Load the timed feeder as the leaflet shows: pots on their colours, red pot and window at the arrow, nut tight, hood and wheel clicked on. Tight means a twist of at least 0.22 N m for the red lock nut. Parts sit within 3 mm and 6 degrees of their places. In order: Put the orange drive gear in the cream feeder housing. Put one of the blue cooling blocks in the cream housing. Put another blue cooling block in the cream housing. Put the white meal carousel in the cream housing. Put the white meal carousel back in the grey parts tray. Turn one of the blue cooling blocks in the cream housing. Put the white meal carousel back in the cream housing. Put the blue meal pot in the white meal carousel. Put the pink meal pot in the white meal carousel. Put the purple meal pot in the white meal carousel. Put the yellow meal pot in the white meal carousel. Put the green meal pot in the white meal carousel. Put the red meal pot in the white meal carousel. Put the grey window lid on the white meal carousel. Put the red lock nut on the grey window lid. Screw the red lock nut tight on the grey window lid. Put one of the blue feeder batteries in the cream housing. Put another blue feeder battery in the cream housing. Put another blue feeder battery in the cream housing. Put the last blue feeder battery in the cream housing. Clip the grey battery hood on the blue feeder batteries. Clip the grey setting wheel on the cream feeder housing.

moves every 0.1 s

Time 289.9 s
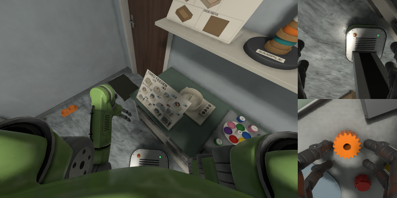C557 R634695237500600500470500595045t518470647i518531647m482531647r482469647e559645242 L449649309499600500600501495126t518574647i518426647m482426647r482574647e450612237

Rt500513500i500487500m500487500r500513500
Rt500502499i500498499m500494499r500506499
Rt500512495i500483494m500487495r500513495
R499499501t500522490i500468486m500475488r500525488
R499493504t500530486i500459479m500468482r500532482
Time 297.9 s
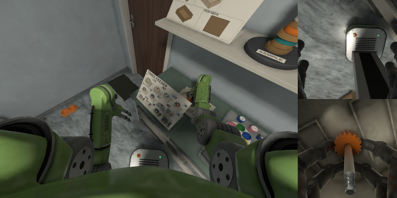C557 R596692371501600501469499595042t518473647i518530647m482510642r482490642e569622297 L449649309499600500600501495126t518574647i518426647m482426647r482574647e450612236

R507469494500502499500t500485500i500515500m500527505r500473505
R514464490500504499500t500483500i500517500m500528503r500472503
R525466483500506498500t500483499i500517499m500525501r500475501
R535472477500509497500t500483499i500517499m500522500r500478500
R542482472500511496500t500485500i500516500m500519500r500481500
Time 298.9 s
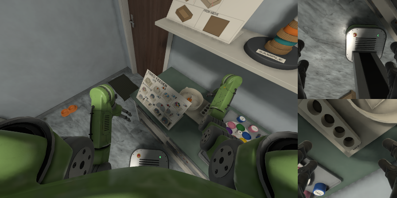C557 R630672350512599501498499600107t518439646i518562647m482560647r482440647e579626287 L449649309499600500600501495126t518574647i518426647m482426647r482574647e450612236

R546494469499512495500
R546494469500511495500
R546493470499511495500
R546494470499512495500
R546494470499511495500
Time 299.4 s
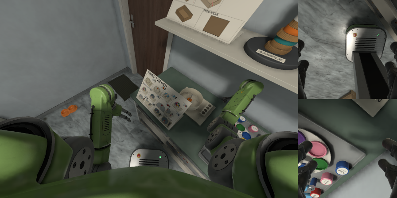C557 R654670335519598496519500598107t518439646i518561647m482560647r482440647e589623283 L449649309499600500600501495126t518574647i518426647m482426647r482574647e450612236

R546494470499511495500
R545493471498510495500
R544494471498510495500
R540494473499509495500
R536494476499508496500
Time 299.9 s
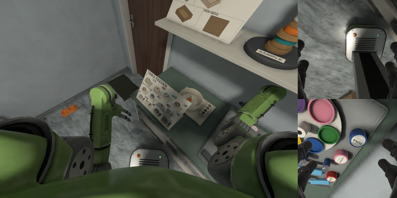C557 R678667320525596490537500593107t518439646i518561647m482560647r482440647e600616281 L449649309499600500600501495126t518574647i518426647m482426647r482574647e450612236

R529495480499506497500
R523495485499504497500
R512497491499502498500
hold
hold
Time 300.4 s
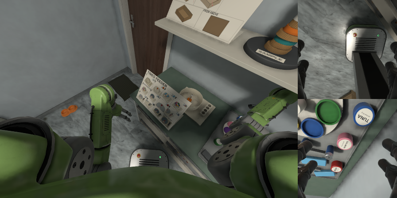C557 R688666313527595486543500590107t518439646i518561647m482560647r482440647e606610280 L449649309499600500600501495126t518574647i518426647m482426647r482574647e449612237

hold
hold
R499499499
hold
R498499499
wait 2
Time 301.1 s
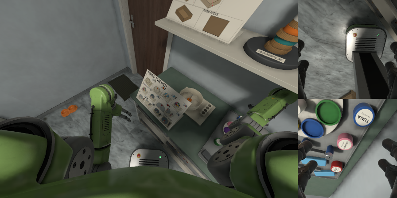C557 R688666314528595486543500590107t518439646i518561647m482560647r482440647e606610280 L449649309499600500600501495126t518574647i518426647m482426647r482574647e450612237

hold
B498498500
B493492500
B484484500
B476476500
B468468500
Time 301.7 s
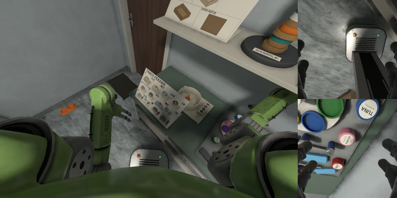C558 R689666312528595486543501590107t518439646i518561647m482560647r482440647e608610277 L450649308500600499600500495126t518574647i518426647m482426647r482574647e451612234

B462461500
B457456501
B454453501
B452451500
B452450500
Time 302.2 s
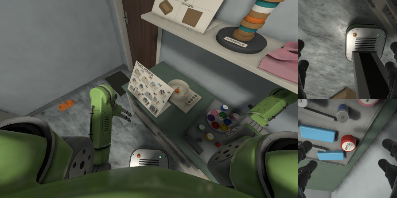C557 R688666313528595486543500590107t518439646i518561647m482560647r482440647e606610280 L449649309499600500600501495126t518574647i518426647m482426647r482574647e449612236

B453451500
B455454500
B459458500
B464464500
B471471500
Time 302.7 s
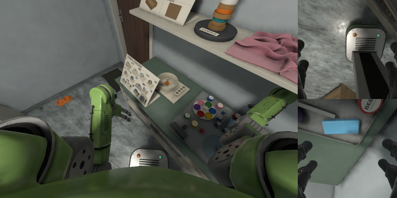C557 R687666314527595487543500590107t518439646i518561647m482560647r482440647e605610281 L448648310499600500600501495126t518574647i518426647m482426647r482574647e448612238

B479479500
B488486501
hold
hold
hold
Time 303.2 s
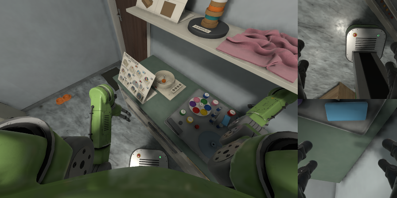C557 R687666314528595487543500590107t518439646i518561647m482560647r482440647e605611281 L448649309499600500600501495126t518574647i518426647m482426647r482574647e449612237

hold
hold
hold
hold
hold
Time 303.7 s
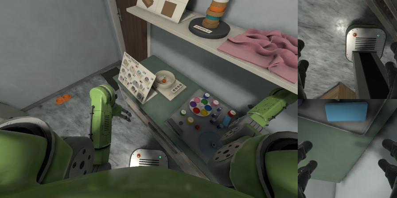C557 R688666314528595486543500590107t518439646i518561647m482560647r482440647e606610280 L449649309499600500600501495126t518574647i518426647m482426647r482574647e449612237

hold
hold
R499502499e501502500 L499503499e500503500
R499509498e501509500 L499509498e500510500
R499517498e500517500 L500518498e500518500
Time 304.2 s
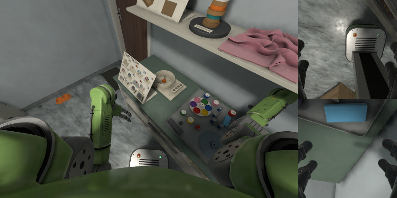C557 R688667313528595486543500590107t518439646i518561647m482560647r482440647e606610280 L449649309499600500600501495126t518574647i518426647m482426647r482574647e450612236

R499524499e500521500 L499525499e500524500
R499525499e500521500 L499526500e500525500
R499521500e500520500 L499522500e500522500
R499519499e501520500 L499521499e500521500
R499519499e501521500 L499521498e500521500
